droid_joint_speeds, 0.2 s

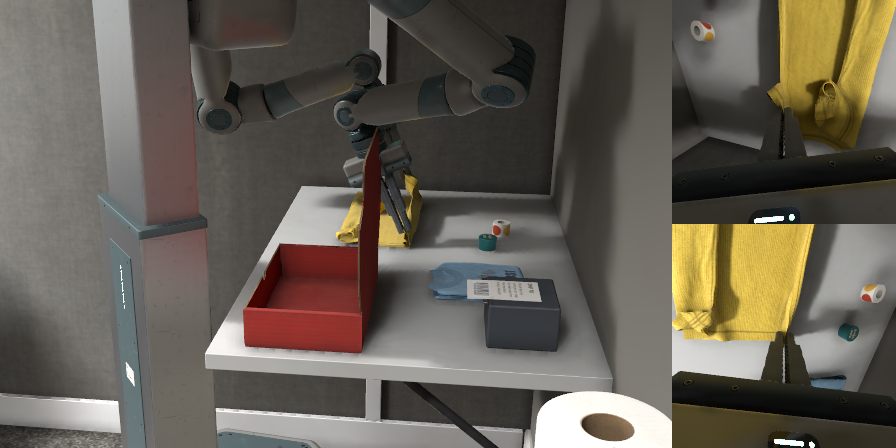R joints 57 12 -118 112 35 -96 63, 391 -63 44, 30 -25 -92, 73 -56 39, 4. L joints 11 19 -32 114 20 -90 -81, 524 124 92, 32 -17 -93, -80 47 -37, 4. Torso joints 900. Base. Camera -585 -1430 634, 48 81 -33, 86 -51 0

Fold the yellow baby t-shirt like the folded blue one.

[-0.08, -0.19, -0.13, -0.10, -0.12, -0.26, 0.17, 0.95, -0.42, 0.10, 0.24, 0.20, -0.04, 0.40, 0.25, 0.96, 0.001, 0.000, 0.000, 0.00]
